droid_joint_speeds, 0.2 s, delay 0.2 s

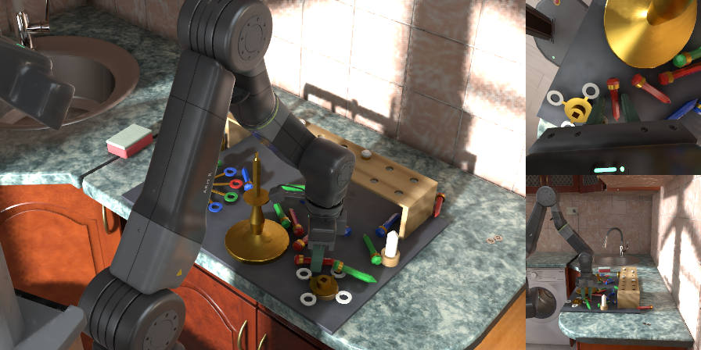R joints 15 39 101 4 42 -128, 445 -159 29, -2 6 -100, 94 34 0, 30. Torso joints 496. Base. Camera -538 -454 996, 74 30 -60, 38 -92 0

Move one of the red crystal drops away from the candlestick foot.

[-0.01, 0.00, 0.01, 0.00, -0.01, 0.00, 1.00, 0.000, 0.000, 0.000, 0.00]
